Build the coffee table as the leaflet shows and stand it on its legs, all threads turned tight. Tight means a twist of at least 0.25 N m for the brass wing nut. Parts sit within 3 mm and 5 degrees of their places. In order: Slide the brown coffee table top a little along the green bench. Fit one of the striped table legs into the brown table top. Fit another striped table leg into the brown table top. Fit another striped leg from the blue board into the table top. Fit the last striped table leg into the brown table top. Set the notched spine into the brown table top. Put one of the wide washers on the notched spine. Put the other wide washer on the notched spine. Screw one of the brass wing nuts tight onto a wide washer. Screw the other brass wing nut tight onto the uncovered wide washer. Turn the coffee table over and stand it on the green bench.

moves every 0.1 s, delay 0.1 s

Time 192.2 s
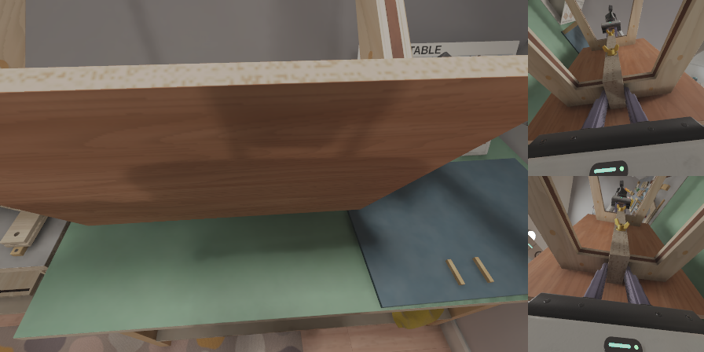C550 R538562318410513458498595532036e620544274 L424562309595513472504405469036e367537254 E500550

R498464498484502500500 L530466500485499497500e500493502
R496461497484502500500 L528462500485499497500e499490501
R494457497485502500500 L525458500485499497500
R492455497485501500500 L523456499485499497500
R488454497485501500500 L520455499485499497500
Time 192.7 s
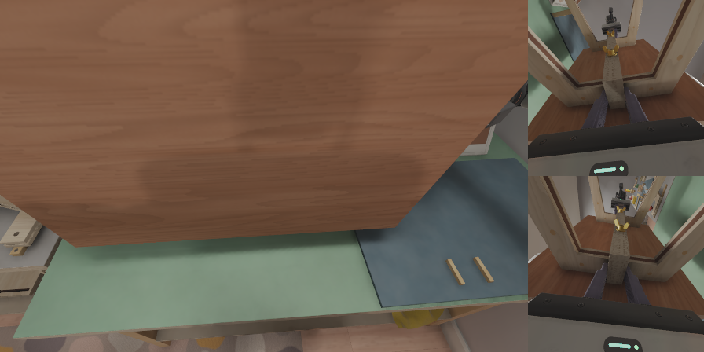C550 R545550318410500457501600499036e621542273 L431549310596501470501400502036e367534255 E500550

R486455496484501500500e503486498 L517456498485500497500
R485458495484500500500 L516458498485500497500
R485460495484500500500 L516460498485500497500
R485463495485500500500 L516463498485500497500
R485466495485499500500 L516466497485501497500
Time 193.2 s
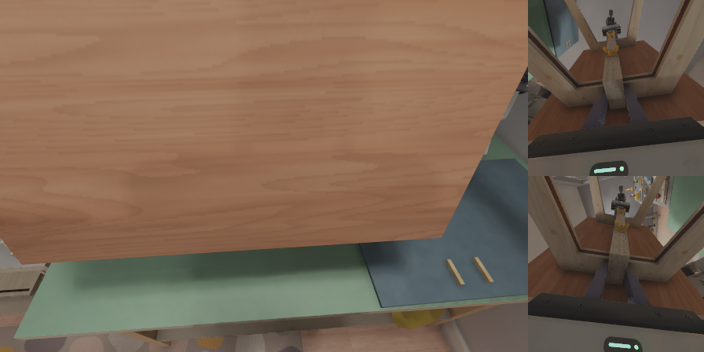C550 R546534319409489460503594465036e623538272 L432534311596489474499406535036e366533253 E500550

R485469495484499501500 L516470497485501497500
R485472495484499501500 L516473497485501497500
R485475495484499501500 L516476498485501497500
R484477496485499501500 L515478499485501497500
R483479499484498501500 L515480502485501496500
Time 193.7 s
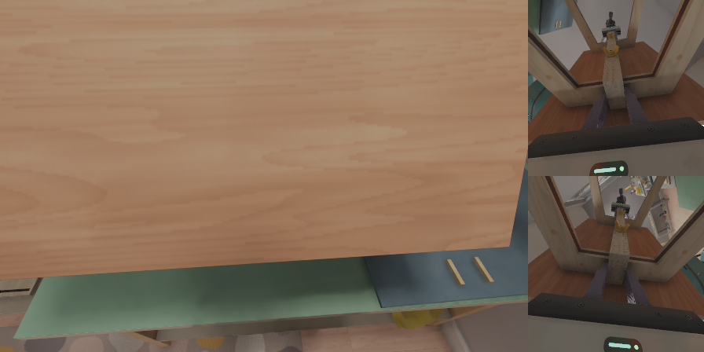C550 R546526320408479467505577436036e625537268 L432526312596479481496423564036e365532250 E500550

R482480502484498502500 L514481505485501496500
R481482504484498502500 L513483507485502496500
R480483505485499502500 L512484508485501496500
R480484506484499502500e497495506 L511485509485501496500
R479485507484499502500 L511486510485501496500e503498506
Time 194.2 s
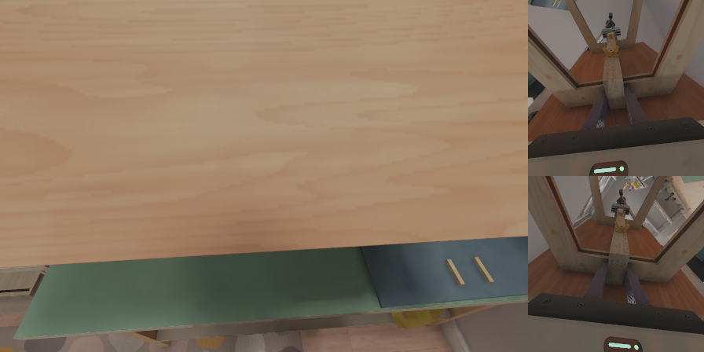C550 R545524325407472476507552415036e626537268 L431524317595472489494448585036e365533249 E500550

R479490509484499503500 L511491512485501495500e503498507
R478496509485499503500 L511497512485501495500e502500508
R478503509485499503500 L510504512485501495500e502503508
R478505509486499503500 L511506512486501495500e503503509
R479505508488500503500 L511506511489500495500e503503510
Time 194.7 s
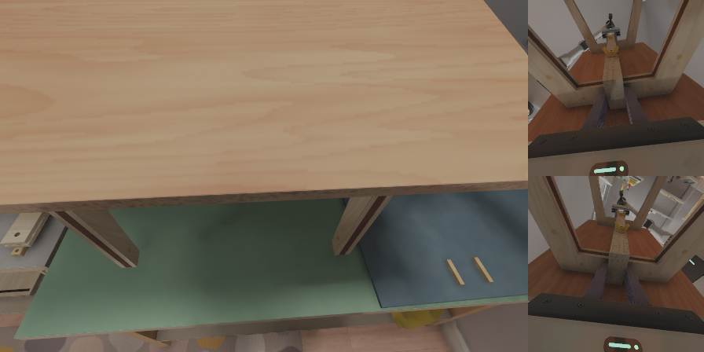C550 R542530333406468486507520402036e624537270 L427530325595468500493480598036e366534251 E500550

R479503506491500503500 L512504509491500496500
R480500505494500504500 L512501508494500496500
R480496503497500504500 L513497506497500496500
R482491501499500504500 L514493504
R483489498 L515491501501500496500
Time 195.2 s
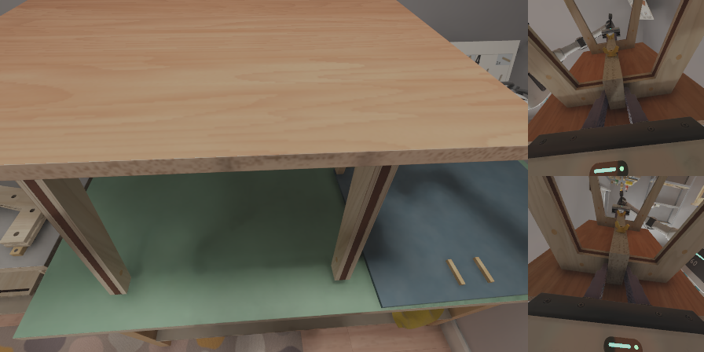C550 R539541339406467493507501400036e621541274 L425540331594467507493499600036e367535255 E500550

R484491496 L516493499
R484495494 L516497498
R484495495 L516497499
R484492495 L517494499
R484490495 L517491498
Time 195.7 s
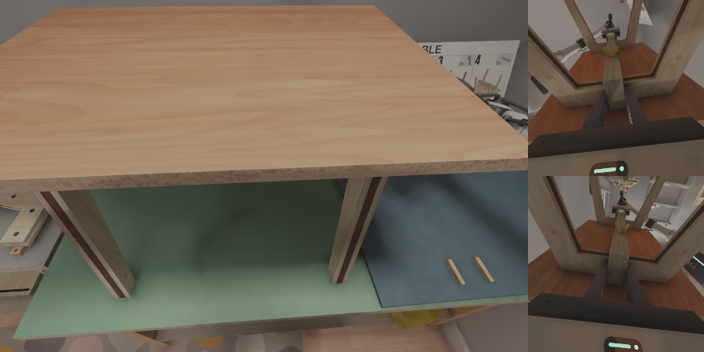C550 R539547340406468493507500400036e619543276 L424546332594467507492500600036e369538258 E500550

R484489494 L517491498
R485492494 L516492498
R487495495501500504500 L516494499
R490498495 L514495499501501497500
R492501495500500503500 L512498499
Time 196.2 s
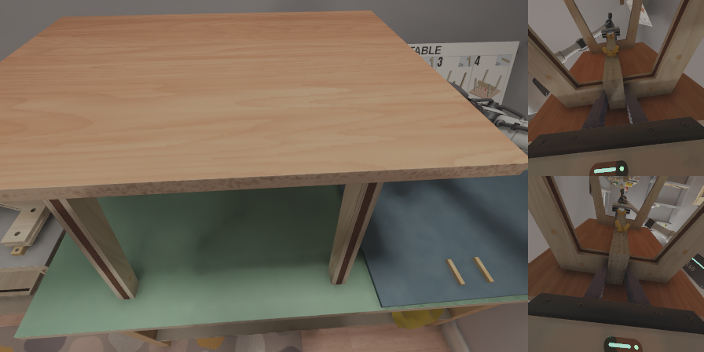C550 R538548341406467493507500400036e618545277 L424549332594466507492500600036e369539260 E500550

R495502496 L509499499
R498502496 L506499499500501498500
R499502496 L505499499
hold
hold
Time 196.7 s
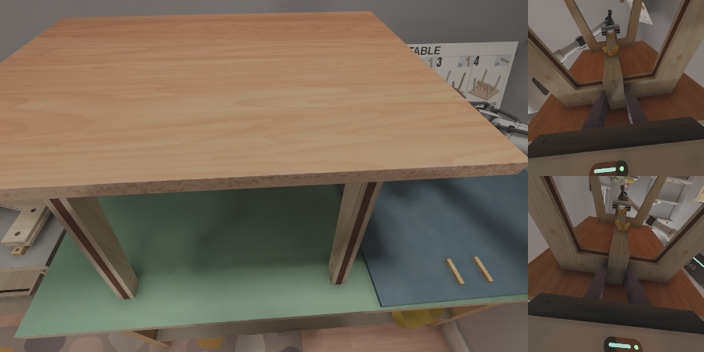C550 R538548341407464493507500400036e618546278 L424549333593464507493500600036e370540261 E500550

R500503496500500500528 L504499499500500499528
R501503496 L503500498
R502503496
L503500499
L503499499
R502499501 L501499499
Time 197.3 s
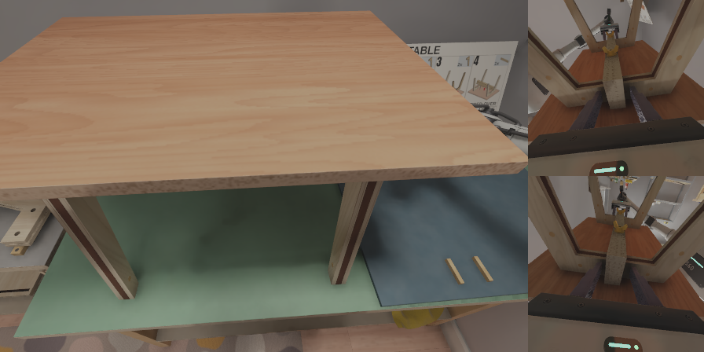C550 R538549340407465493508500400064e618546277 L424549332593464507492500600064e370540261 E500550

R509502501 L494502499
R518506501 L485506498
R525509501500502500500 L475509498500499500500
R529510501500504500500 L470511497500496500500
R531509498500512500500 L470510494500488500500
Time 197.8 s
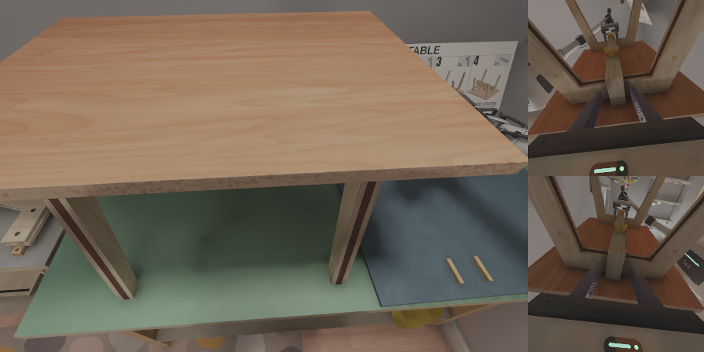C550 R545552341407465494506500400064e619547276 L418552332593464507492500600064e370542261 E500550

R530509495500520501500 L471508491500480500500
R528506493500522501500 L473506489500478500500
R525506494500521500500 L476506490500479500500
R519505496500516499500 L482505494500484500500
R513503497500510500500 L488503496500489500500
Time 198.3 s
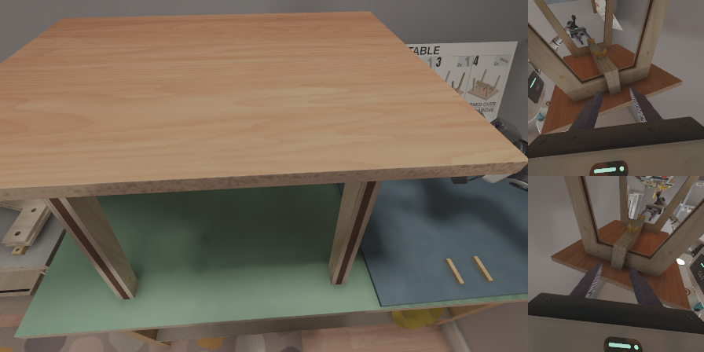C550 R561556339410464525474500404064e631545257 L403556327586464537460500592064e363539242 E500550

R506502499500505500500 L494501498
hold
hold
hold
hold
hold
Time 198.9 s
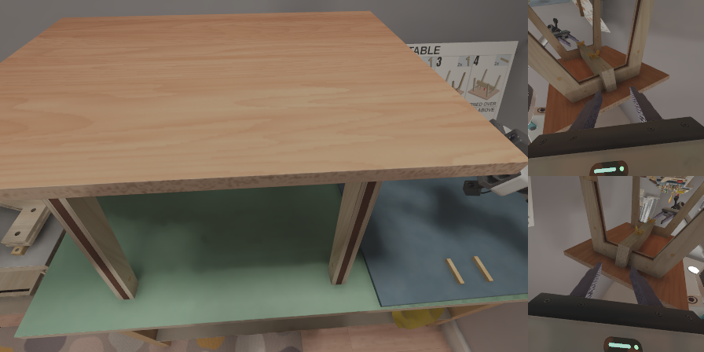C550 R564557338413464533464500407064e633544251 L399557326582464545452500588064e362538237 E500550

hold
L500499500
hold
hold
hold
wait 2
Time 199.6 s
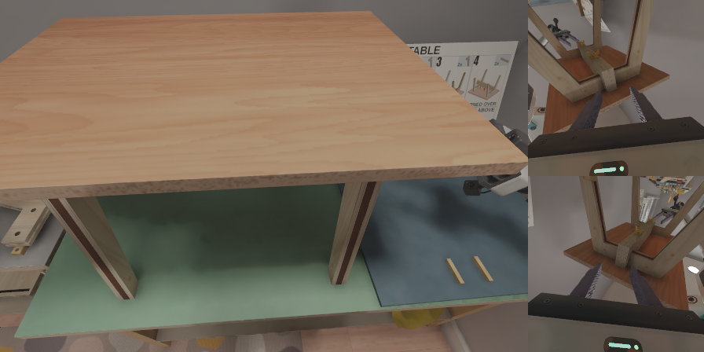C550 R564557338413464533464500407064e633544251 L399557326582464545452500588064e362538237 E500550

hold
hold
hold
hold
hold
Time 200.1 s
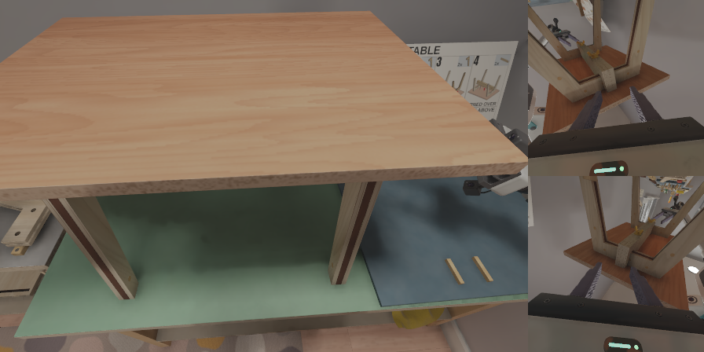C550 R564557338413464533464500407064e633544251 L399557326582464545452500588064e362538237 E500550

done
